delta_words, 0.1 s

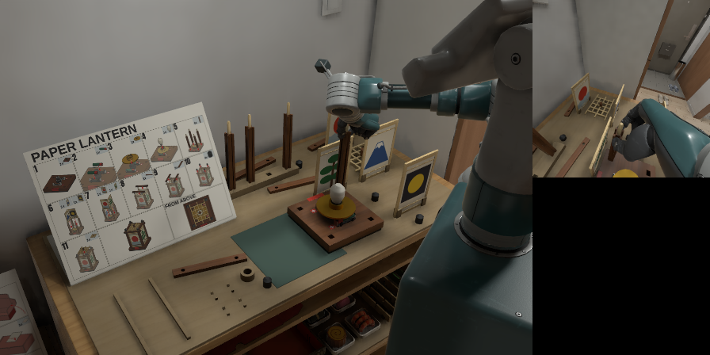R 195 659 1114, -23 90 37, 86 1 51, 4, tips 15 34 124, 15 62 125, 7 45 63, -10 42 56, -22 42 51. Base. Camera 881, 0 58 82, 100 0 0

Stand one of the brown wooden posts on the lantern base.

R down 5 near 1 close 4t501511497i502490497m500500500r500500500l501500500
